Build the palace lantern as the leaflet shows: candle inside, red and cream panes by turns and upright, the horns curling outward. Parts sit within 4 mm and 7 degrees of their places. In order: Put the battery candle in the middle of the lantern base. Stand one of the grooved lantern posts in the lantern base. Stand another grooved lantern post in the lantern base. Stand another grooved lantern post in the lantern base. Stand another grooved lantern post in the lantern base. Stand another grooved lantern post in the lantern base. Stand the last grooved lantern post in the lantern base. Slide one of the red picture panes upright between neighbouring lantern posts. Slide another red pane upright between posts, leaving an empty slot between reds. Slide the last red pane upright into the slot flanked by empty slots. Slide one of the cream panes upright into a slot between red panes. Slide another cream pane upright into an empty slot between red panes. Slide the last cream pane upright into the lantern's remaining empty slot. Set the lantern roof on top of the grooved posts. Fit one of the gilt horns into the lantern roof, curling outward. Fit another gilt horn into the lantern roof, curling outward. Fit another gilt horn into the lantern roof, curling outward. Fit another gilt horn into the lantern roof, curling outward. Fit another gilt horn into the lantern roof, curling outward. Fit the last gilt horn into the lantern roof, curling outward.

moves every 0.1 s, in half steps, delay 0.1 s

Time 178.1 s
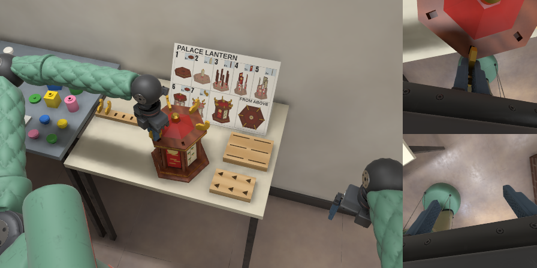C551 R592725365500600500587500451110e580689240 L458750458500600499575500434008e337709493

hold
hold
L496498499
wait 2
L497498500
hold
L497500500
L499502499501500499500
L499504499
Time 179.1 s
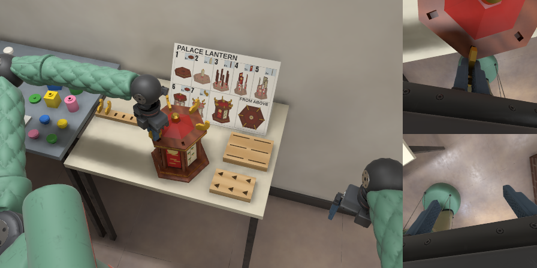C551 R592725365500600500587500451110e580689240 L457751458500600500575500434008e337709493

L499504499
L497506500
L496508499
L496508499
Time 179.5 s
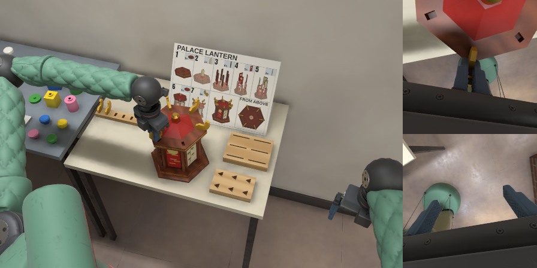C551 R592725365500600500587500451110e580689240 L458753458500600500575500434008e337710493

L499508499
L499508499
L497508500
L497506500
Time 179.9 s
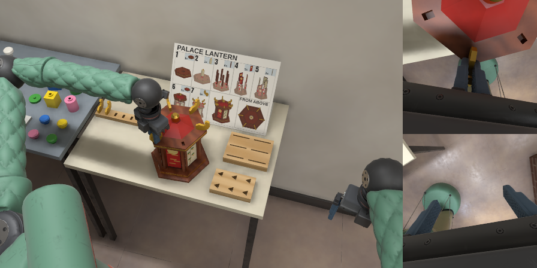C551 R592725365500600500587500451110e580689240 L458755458500600500575500434008e337711494

L496506499
L497506497
hold
hold
